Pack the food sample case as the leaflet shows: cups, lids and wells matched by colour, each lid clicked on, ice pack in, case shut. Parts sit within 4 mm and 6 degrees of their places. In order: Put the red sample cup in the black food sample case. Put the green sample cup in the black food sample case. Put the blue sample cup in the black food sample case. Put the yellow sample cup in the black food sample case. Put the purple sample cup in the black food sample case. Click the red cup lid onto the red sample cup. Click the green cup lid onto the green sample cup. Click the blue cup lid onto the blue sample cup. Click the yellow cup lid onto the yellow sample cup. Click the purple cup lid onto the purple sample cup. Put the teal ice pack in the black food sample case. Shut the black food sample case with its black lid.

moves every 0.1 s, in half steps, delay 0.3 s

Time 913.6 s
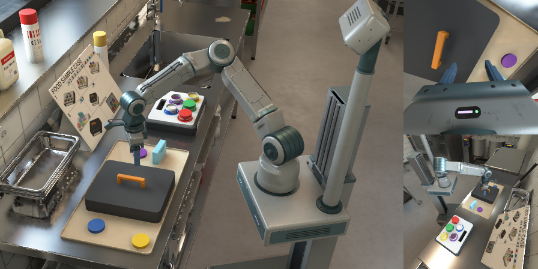C536 R448778590500600501470499595067e520694634

R448500371
R448498371497500500500
R448504374
R447514376
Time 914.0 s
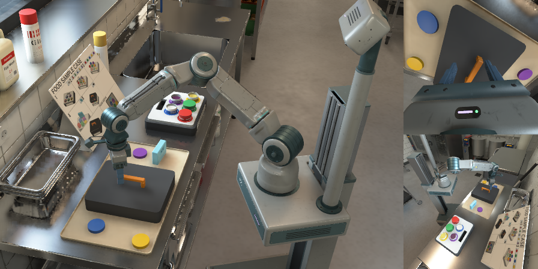C536 R437778565500600501470499595067e504700617

R456538393
R470570426
R482584465
R492572491
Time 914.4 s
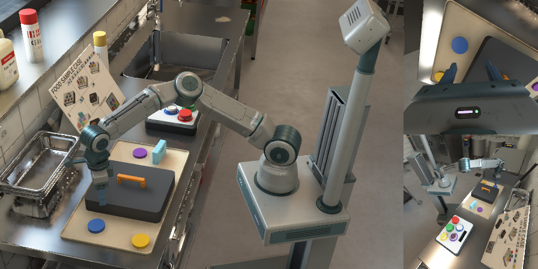C536 R426782540501600500470500595067e493709596

R498544499
hold
R500504500
hold
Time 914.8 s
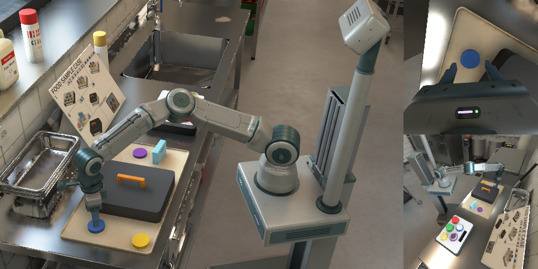C536 R424795536501600500470500595067e489717592

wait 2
R503516500
R503532500
R501542498
R500534500
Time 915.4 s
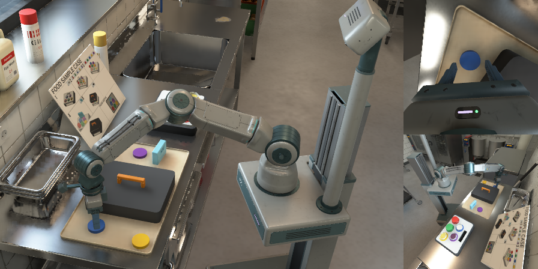C536 R424797536500600500470500595067e489718592

R500520500
hold
hold
hold
